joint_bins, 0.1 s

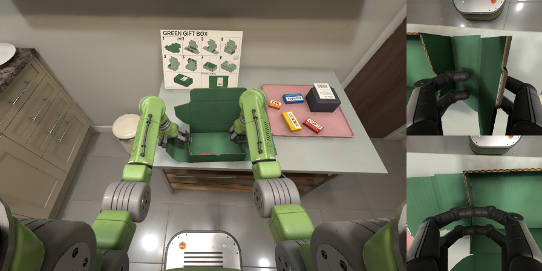R joints -4 -2 51 55 46 -130 -41, 532 -166 60, 2 -1 -100, -3 100 -1, 0, tips 18 -6 128, 18 4 128, -18 5 130, -18 -5 130. L joints -3 -7 60 45 52 -119 -43, 522 125 41, 1 -21 -98, -4 98 -21, 19, tips 18 20 130, 18 -15 128, -18 -15 128, -18 19 130. Torso joints 734. Base. Head 0 57. Camera 96 3 768, 54 0 -84, 0 -100 0

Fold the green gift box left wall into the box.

128 128 128 128 128 128 128 0 128 128 128 128 128 128 128 128 128 128 128 128 124 128 133 126 129 123 136 42 128 128 128 128 128 128 128 128 128 128 128 128 128 128 128 128 128 128
